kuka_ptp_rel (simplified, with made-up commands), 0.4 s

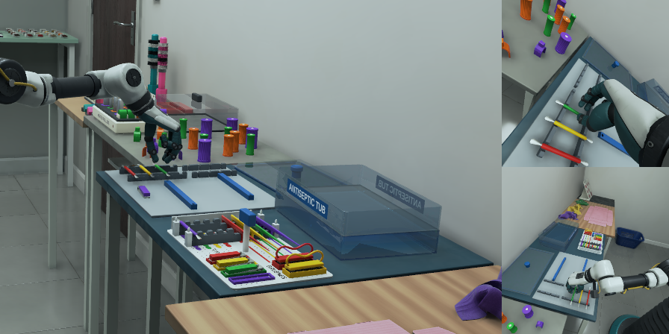R joints 28 1 62 -17 -57 30, 598 -280 47, 0 0 -100, 91 -42 0, 12, tips 15 33 124, 24 60 126, 6 60 126, -10 41 66, -21 39 59. Torso joints 448. Base. Camera -818 -1726 542, 75 61 -24, 64 -76 6

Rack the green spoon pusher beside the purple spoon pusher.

PTP_REL {A1 -0.19, A2 0.07, A3 0.14, A4 0.07, A5 0.05, A6 -0.02}
GRIP(11.6)
